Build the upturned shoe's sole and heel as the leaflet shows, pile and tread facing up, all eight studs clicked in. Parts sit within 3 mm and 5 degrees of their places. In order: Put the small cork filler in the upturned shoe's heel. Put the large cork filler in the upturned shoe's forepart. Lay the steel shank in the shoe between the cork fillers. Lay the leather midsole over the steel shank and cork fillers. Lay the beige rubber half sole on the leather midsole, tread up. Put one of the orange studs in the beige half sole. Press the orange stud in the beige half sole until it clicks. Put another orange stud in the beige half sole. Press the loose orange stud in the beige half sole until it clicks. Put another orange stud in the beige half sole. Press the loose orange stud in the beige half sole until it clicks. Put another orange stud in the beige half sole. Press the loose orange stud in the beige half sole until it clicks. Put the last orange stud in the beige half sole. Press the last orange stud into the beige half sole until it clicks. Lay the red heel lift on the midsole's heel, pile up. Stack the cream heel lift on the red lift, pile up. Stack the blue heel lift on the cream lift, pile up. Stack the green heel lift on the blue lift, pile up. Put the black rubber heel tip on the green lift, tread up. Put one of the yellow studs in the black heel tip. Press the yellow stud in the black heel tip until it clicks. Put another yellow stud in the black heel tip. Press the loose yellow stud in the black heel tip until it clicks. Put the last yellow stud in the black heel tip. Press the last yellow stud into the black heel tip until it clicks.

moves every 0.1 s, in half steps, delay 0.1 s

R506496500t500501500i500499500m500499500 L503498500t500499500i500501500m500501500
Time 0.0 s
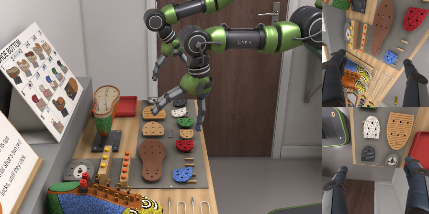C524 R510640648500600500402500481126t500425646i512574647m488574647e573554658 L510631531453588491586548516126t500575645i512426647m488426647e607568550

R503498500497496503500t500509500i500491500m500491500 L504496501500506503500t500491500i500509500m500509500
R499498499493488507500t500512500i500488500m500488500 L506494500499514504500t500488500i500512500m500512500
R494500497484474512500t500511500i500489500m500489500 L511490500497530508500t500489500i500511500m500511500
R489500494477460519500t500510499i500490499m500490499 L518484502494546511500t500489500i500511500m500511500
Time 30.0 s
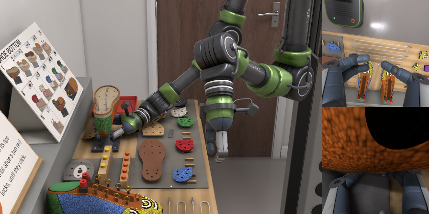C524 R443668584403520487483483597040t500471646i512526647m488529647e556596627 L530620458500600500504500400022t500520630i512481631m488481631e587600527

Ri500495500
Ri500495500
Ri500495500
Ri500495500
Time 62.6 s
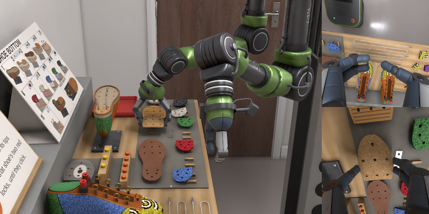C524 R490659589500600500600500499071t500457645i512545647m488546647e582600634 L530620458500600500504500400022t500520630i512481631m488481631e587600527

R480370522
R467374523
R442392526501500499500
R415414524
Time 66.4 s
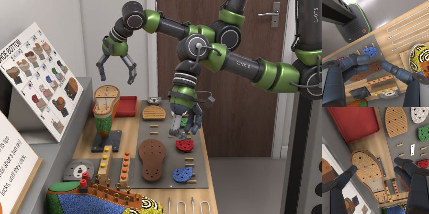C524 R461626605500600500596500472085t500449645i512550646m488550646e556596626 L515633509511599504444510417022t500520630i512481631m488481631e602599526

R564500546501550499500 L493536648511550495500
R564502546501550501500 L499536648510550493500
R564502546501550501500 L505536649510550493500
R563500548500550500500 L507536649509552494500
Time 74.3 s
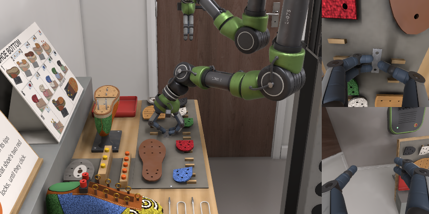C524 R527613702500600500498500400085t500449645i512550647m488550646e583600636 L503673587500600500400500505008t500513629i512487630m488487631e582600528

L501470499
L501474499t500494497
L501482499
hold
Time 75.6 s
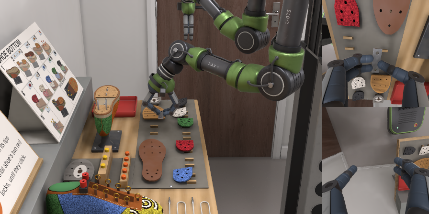C524 R527612702500600500498500400085t500449645i512550647m488550646e583600636 L497651585499600501400499504008t500513629i512488631m488488631e581600528

L421378476500494500500
L403406477
L387440478500496500500
L394472483
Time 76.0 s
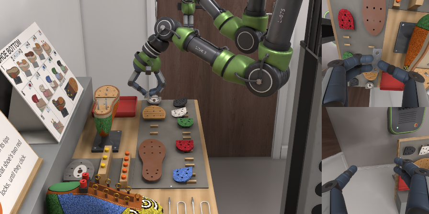C524 R527612702500600500498500400085t500449645i512550647m488550646e583600636 L485632582499600501400499501008t500513629i512488631m488488631e572599534

L413492487
L446500491
hold
hold
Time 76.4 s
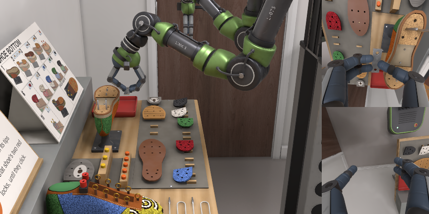C524 R527613703500600500498500400085t500449645i512550647m488550646e583600636 L469629580500600501400500500008t500513629i512488631m488488631e560596538

hold
L501498499
hold
L489500500
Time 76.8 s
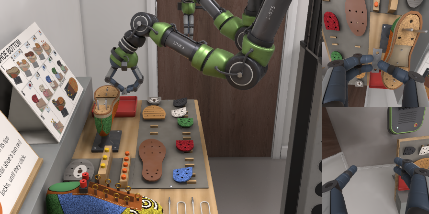C524 R527612702500600500498500400085t500449645i512550647m488550646e583600636 L469629579499600501400499500008t500513629i512488631m488488631e560596539

L466502499500500503500
L443504499
L426506499500500503500
L426512499500500503500
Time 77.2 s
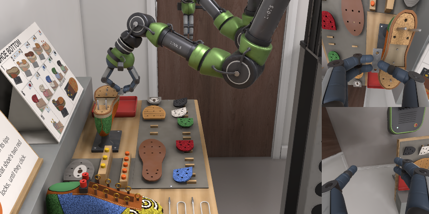C524 R527612702500600500498500400085t500449645i512550647m488550646e583600636 L464629579499600501400499500008t500513629i512488631m488488631e557595540

L441522499
L459528498
L476530498
L487524498
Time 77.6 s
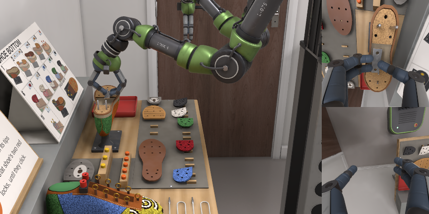C524 R527612703500600500498500400085t500449645i512550647m488550646e583600636 L453632580498600501400498500008t500513629i512488631m488488631e549592542

L494518500
L499512499
hold
L503504497t500494496m500504499
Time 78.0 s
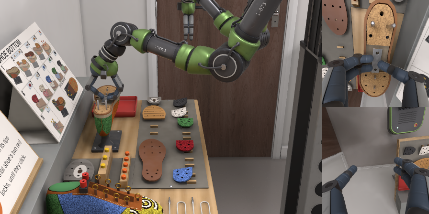C524 R527612702500600500498500400085t500449645i512550647m488550646e583600636 L452636580498600501400498500008t500513629i512488631m488488631e548591542

L503508497
L503510497
hold
hold
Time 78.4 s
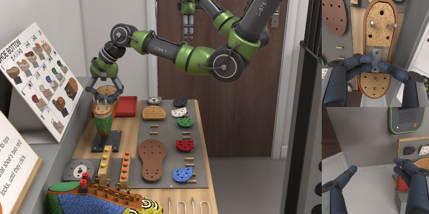C524 R527612702500600500498500400085t500449645i512550647m488550646e583600636 L452637580498600501400498500008t500513629i512487631m488487632e548592542

hold
R491504470501492501500t500506500i500495500m500494500 Lt500497498i500502499m500502499
R478512440501484501500 L501500499t500499500i500501500m500501500
R463520405500474500500t500506500i500495500 Lt500502500i500498500m500498500
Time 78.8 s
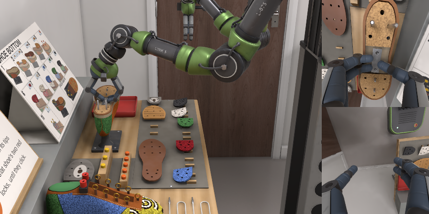C524 R526613701500600500500500400080t500451645i512548647m488548646e583600636 L452638580498600501400498500008t500513629i512487631m488487632e548591542

R455526382500468500500t500501500i500499500m500499500 L501494499t500503500i500497500m500497500
R450528370500464500500t500507500i500495500m500495500 L503470497t500504500i500495500m500495500
R450530365500464500500t500502500i500497500m500498500 L503438497
R450530365499464501500t500507500i500495500m500495500 L510406490500496500500
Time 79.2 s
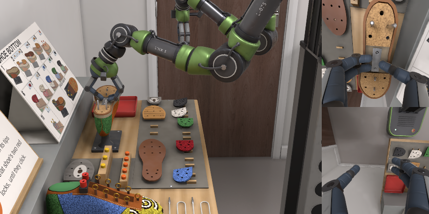C524 R519617683500600501517501401070t500457645i512544647m488543646e591600632 L451636579498600501400498500014t500516629i512484631m488484632e548591542

R453530362499462501500t500499500i500499500m500500501 L522392482500490500500t500501500m500499499
R456530362499462501500 L546416458500478500500i500500499m500500499
R459532359499462501500i500501500m500501500 L570450435500466500500
R463532358499462501500 L588482418500456497500
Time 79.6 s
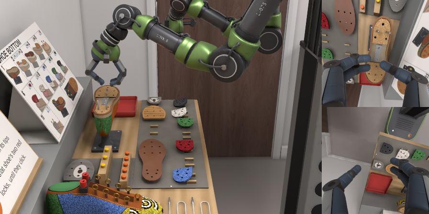C524 R511622662500600501536501407068t500458645i512542647m488542647e597600633 L455621576497600501400497493017t500517629i512483631m488483631e548592542

R466532358497462500500 L595496411500452497500
R470530357497462500500 L596502410500450497500
R470530357497464500500 L596504410500450497500
R474530355497464500500 L594504407500450497500
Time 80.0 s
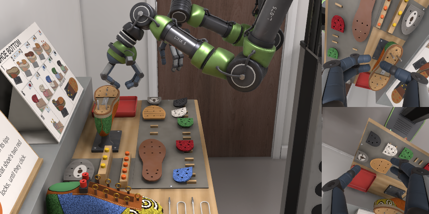C524 R506627639500600501555501416068t500457645i512542647m488542647e597600637 L470620562497600501405498468017t500517629i512483630m488483631e560596536

R477532355497462500500 L589502405499450499500
R480532355497462500500 L584500400499448499500
R481532354499462501500 L577498395499448499500
R481532354499462501500 L568494389500448497500
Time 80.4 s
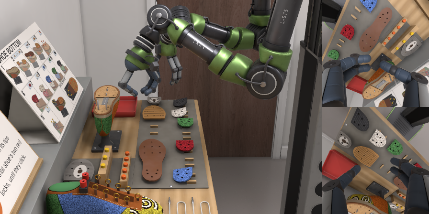C524 R502632617500600501571501429068t500457645i512542647m488542647e591600638 L484620548498600501418498443017t500517629i512483630m488483631e572599530

R481532354497462500500 L561492385500450497500
R480530355497462500500 L557492384499450499500
R480530355497464500500 L556492382499450499500
R481530354497464500500 L556490382499450499500
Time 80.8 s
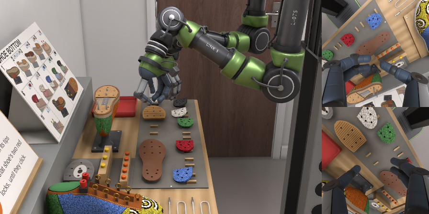C524 R499638594500600501584501445068t500457645i512542647m488542647e583600634 L493619529498600501436500423017t500517629i512483630m488483631e581600526

R481530354497464500500 L556490382499450499500
R483532355497462500500 L559490379499450499500
R481530357497462500500 L559490377499452499500
R481530357499462501500 L562490374499454499500
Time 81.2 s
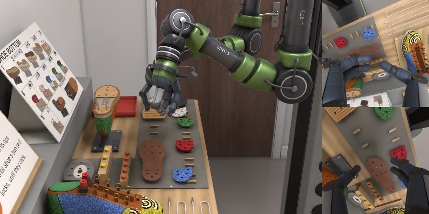C524 R496643570500600501593501463068t500457645i512542647m488542647e574599625 L502618510499600501460500408017t500517629i512483630m488483631e587600525

R481530357499462501500 L563490372499456499500
R481532357499464501500 L566488372499458499500
R481536362497464500500 L567488371499462499500
R484556379497468500500 L569488372499468499500
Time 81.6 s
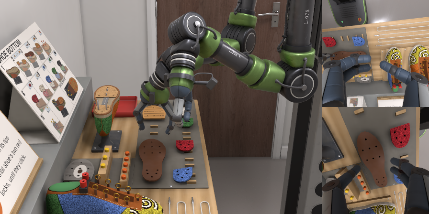C524 R493648547499600501599501483068t500457645i512542647m488542647e566596613 L512616490499600501483501401017t500517629i512483630m488483631e590600526

R486574402497472500500 L570488374499472499500
R493580438497480500500 L571488378499476499500
R496572467497488500500 L568488384499480499500
R499548490499494501500 L560490403497486500500
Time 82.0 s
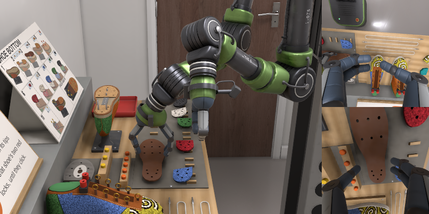C524 R491659532500600501600500498068t500457645i512542647m488542647e559590601 L523614470499600502499502400017t500517629i512483630m488483631e588600527

L545492426497490500500
L529494455
hold
hold
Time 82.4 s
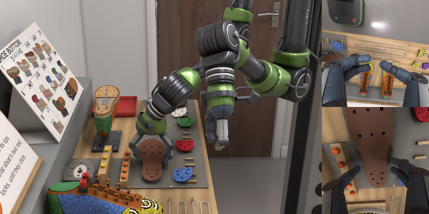C524 R491664531499600501600501499068t500457645i512542647m488542647e558589599 L530613458499600501504501400017t500517629i512483630m488483631e585600526

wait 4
R503498503
R501498504 L501498504
hold
hold
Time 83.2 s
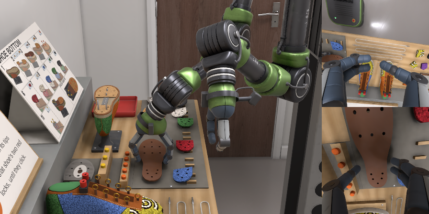C524 R491664531499600500600501499068t500457645i512542647m488542647e558590600 L530613458499600501504501400017t500517629i512483630m488483631e585600525

hold
hold
R503510503
R506520503
R506528503
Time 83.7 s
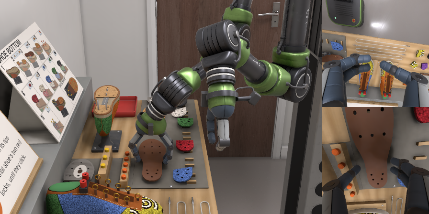C524 R491665532499600501600501499068t500457645i512542647m488542647e558590600 L530613458499600501504501400017t500517629i512483630m488483631e585600526

R504526501
R501518501499498499500
hold
R501502501
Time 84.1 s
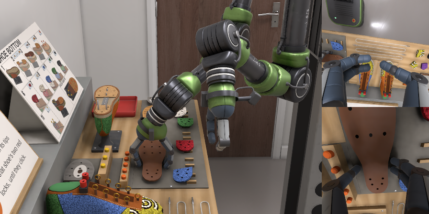C524 R491669532500600500600500500068t500457645i512542647m488542647e558589599 L530613458499600501504501400017t500517629i512483630m488483631e585600526

R503500503500500500500
hold
hold
R501498501
R500496500
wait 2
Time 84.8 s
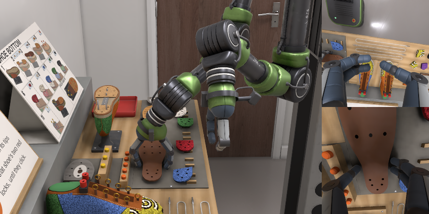C524 R491669532500600500600500500068t500457645i512542647m488542647e557589599 L530613458499600501504501400017t500517629i512483630m488483631e585600526

hold
Rt500504500i500496500m500496500
Rt500505500i500495500m500495500
Rt500505500i500495500m500495500
Rt500505500i500495500m500495500
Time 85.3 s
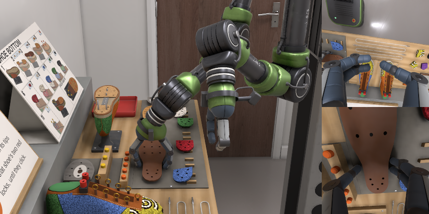C524 R491669532500600500600500500063t500459645i512540647m488540647e557589599 L530613458499600501504501400017t500517629i512483630m488483631e585600526

Rt500505500i500495500m500495500
Rt500500501i500499500m500495500
Rt500506499i500496499
Rt500518496i500487498m500488498
Rt500530491i500479495m500480495
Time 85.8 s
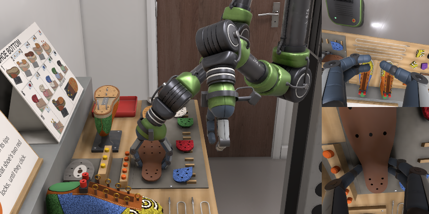C524 R491669532500600500600500500057t500462646i512536646m488536647e557589599 L530613458499600501504501400017t500517629i512483630m488483631e585600526

Rt500531490i500476494m500477494
R503494503t500531490i500474494m500475493
R503472503t500530491
R501446507
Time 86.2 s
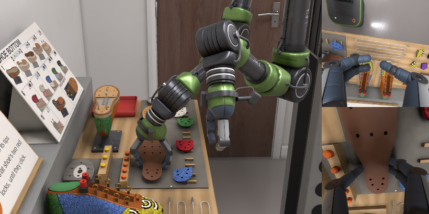C524 R491669532500600500600500500054t500465644i512536646m488535647e557589599 L530613458499600501504501400017t500517629i512483630m488483631e585600526

R500418520
R498402538
R496394562
R492388580
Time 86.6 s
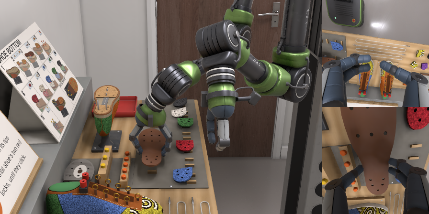C524 R490656535500600500600500500054t500465644i512536646m488535646e560591603 L530613458499600501504501400017t500517629i512483630m488483631e585600526

R489388592
R487388596
R484390599
R476394599
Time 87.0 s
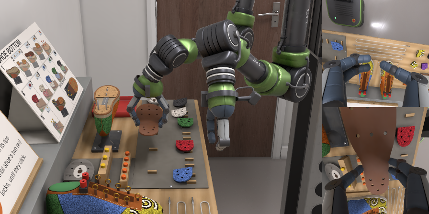C524 R488639549500600500600500500054t500465644i512536646m488535646e563595612 L530613458499600501504501400017t500517629i512483630m488483631e585600525

R453408595501500501500
R429426591
R400454577
R380478566
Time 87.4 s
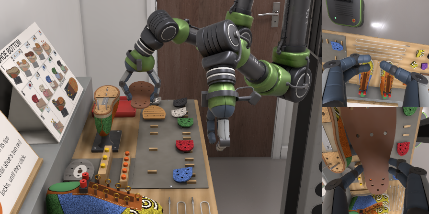C524 R480625563499600500600501500054t500465644i512536646m488535646e562596616 L530613458499600501504501400017t500517629i512483630m488483631e585600525

R370496556
R372504549
R392504541501500501500
R419504531
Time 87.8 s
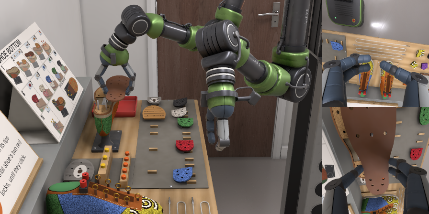C524 R460624572500600500600500500054t500465644i512536646m488535646e551592615 L530613458499600501504501400017t500517629i512483630m488483631e585600525

R452502519
hold
hold
hold
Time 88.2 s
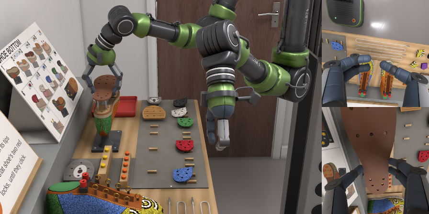C524 R451624575500600501600500500054t500465644i512536646m488535646e544589614 L530613458499600501504501400017t500517629i512483630m488483631e585600526

hold
hold
R501500501501500499500
R501500501506500497500
R501502501507500496500
